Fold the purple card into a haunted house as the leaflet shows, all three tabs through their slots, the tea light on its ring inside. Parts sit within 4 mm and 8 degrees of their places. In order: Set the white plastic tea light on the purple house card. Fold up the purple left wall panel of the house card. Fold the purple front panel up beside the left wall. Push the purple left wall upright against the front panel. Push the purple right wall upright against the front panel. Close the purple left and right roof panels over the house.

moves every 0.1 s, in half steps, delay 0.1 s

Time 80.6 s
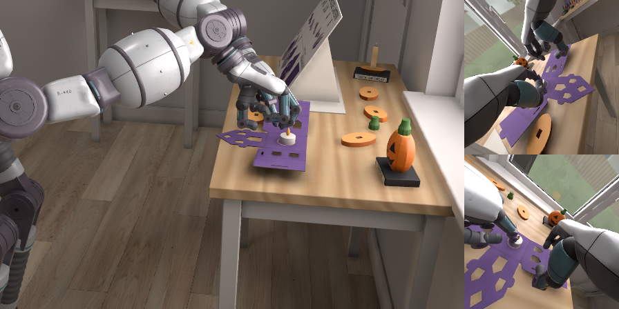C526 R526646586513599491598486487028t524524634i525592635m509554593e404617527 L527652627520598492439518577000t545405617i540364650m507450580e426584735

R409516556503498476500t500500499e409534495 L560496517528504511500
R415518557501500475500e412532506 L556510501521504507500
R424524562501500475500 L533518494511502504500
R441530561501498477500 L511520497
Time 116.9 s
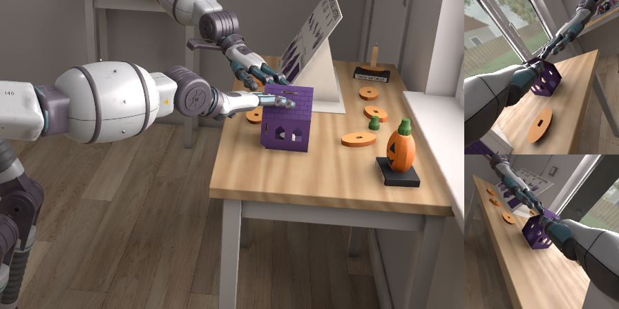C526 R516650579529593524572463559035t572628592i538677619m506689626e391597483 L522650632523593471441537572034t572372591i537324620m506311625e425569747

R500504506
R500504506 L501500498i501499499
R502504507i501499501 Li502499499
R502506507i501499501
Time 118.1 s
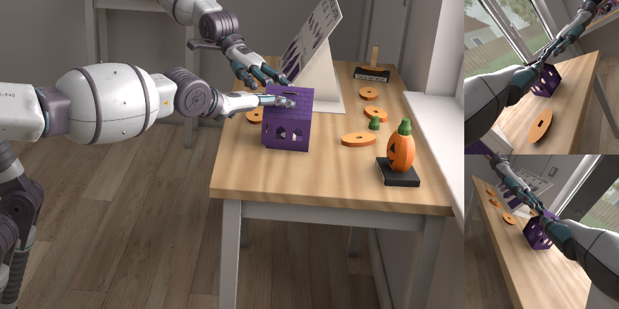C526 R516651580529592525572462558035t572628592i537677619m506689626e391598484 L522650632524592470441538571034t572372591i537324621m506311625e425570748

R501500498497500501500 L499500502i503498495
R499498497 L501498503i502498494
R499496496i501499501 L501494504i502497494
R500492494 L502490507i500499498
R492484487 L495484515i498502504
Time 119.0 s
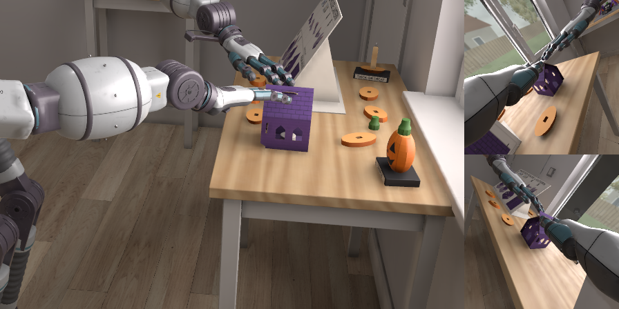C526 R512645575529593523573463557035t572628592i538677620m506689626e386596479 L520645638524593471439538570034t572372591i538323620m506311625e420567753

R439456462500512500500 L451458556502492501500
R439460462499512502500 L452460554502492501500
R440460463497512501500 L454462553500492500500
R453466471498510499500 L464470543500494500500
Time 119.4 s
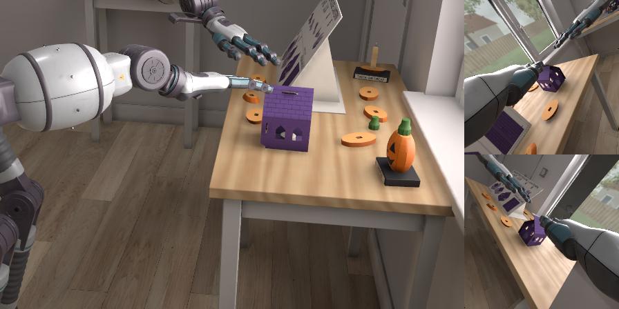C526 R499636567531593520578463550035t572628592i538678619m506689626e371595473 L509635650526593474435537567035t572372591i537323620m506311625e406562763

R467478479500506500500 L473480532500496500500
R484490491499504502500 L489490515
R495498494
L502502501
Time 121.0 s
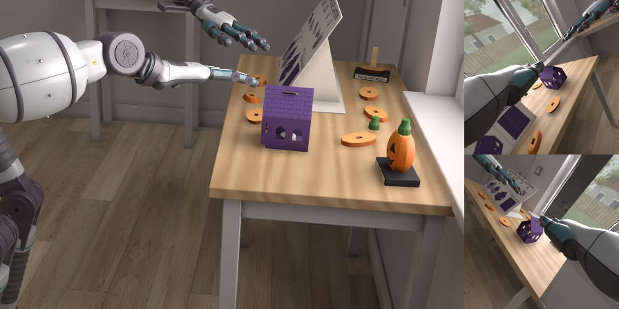C526 R491631562532593517581464546035t572628592i538678619m506689626e363593470 L503631658527593475433537564035t572372591i537323620m506311625e398557769

hold
hold
hold
hold
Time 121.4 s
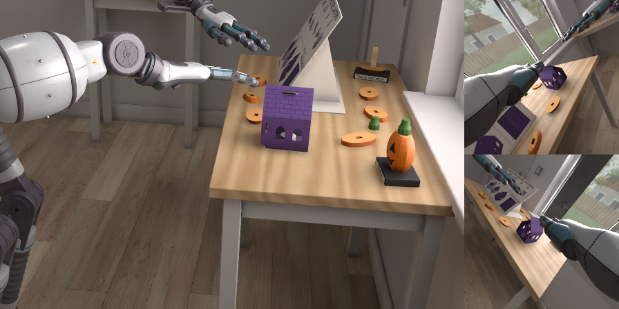C526 R491631562532593517581464546035t572628592i538678619m506689626e363593470 L503631658527593475433537564035t572372591i537323620m506311625e398557769

done
